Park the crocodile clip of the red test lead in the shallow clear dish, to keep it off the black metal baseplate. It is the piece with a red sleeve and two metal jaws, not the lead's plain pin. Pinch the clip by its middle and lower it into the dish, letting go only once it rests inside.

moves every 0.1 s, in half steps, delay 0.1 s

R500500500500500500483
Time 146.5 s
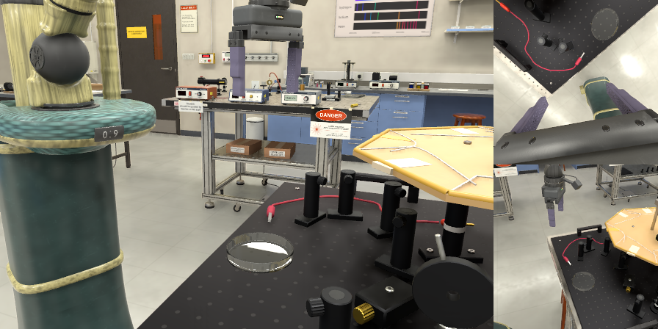C515 R513517415500600500423500437110e450421444

R499504496500504500500
R501510490501508498466
R502520482501514498500
R501528477501520498483
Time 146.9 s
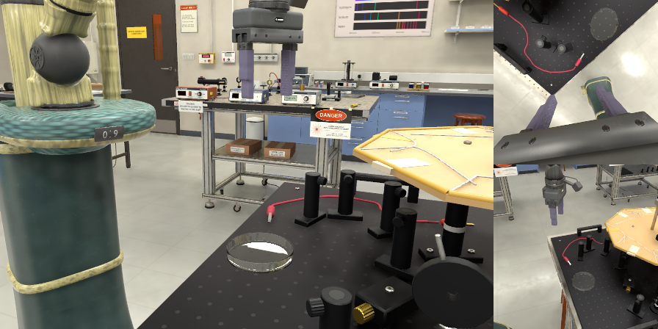C515 R513518413501600500420501440074e451421443

R504534476503526497500
R503540478503532497482
R501546479501536496500
R501544484502534494484
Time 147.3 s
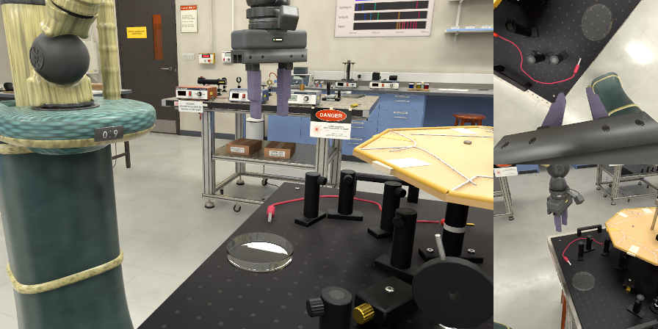C515 R513526408502600502409503458039e454424440

R503544486502534494500
R501544485499536496500
R502548488499536496500
R503548491499534496500
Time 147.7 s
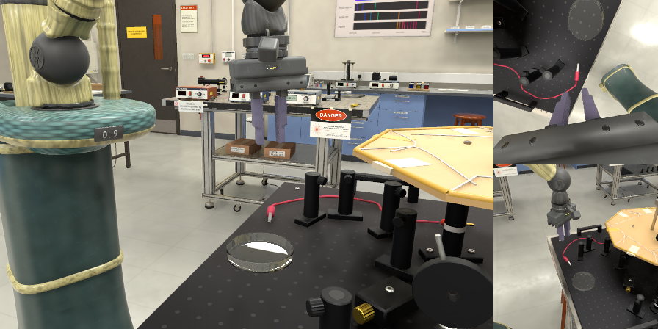C515 R514536405506600501402507484023e458428438

R500548494501532496500
R499546496499530496500
R501544496499524496500
R501538498501514498500
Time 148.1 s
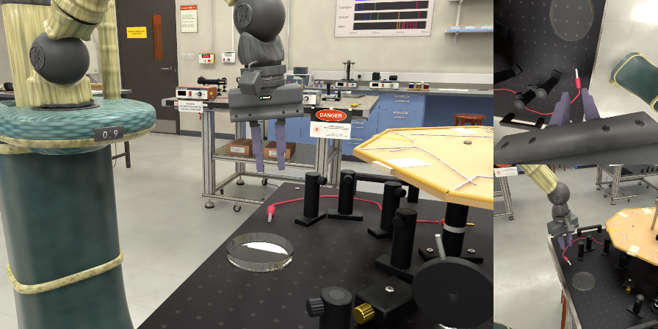C515 R514547403510600499401510507023e463432436

R499528497501508498500
R498518499
R499508502
hold
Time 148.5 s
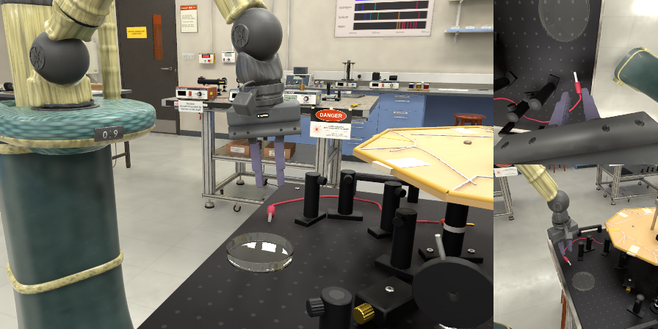C515 R514553403511599499401511513023e466436434

hold
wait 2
R501516498
R503532499
R503542499500502500500
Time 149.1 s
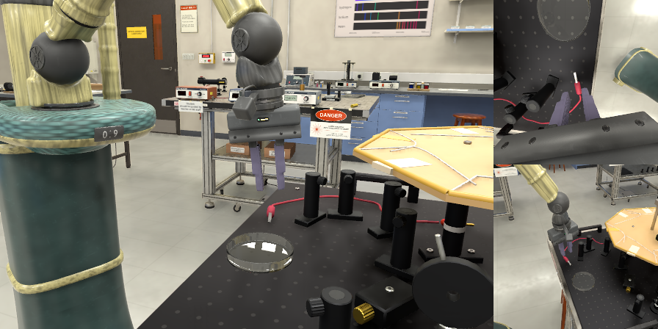C515 R514555403511599499401511512023e466436434

R500542500
R500534500
R500524500
R500516500
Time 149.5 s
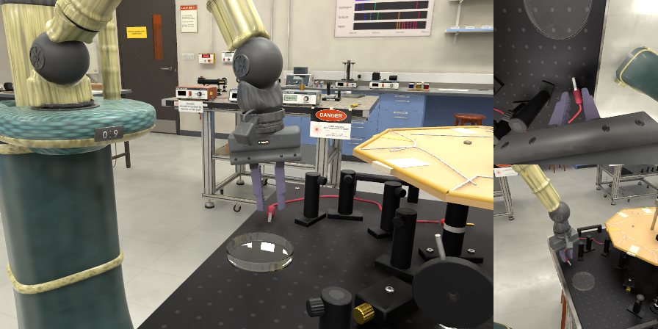C515 R515563403511599499401511513023e470442431

R499512502
hold
hold
hold
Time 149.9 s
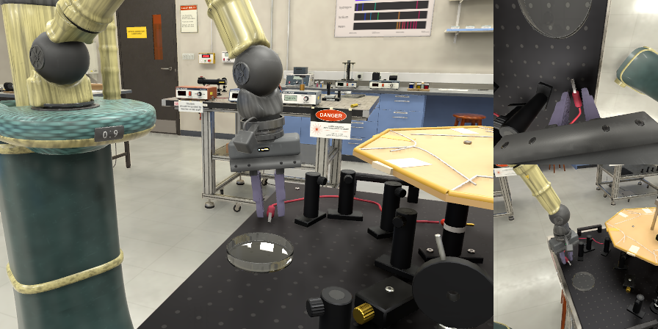C515 R515565403511599499401511513023e471443430

R498500499500500500486
hold
hold
hold
R500492500
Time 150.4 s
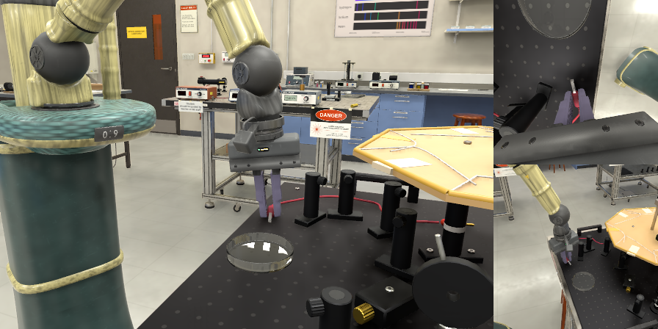C515 R514565403511599499401511513012e471443430

R501480498500500500497
R499466491499500502497
R496454482499500502497
R493450464499502502500
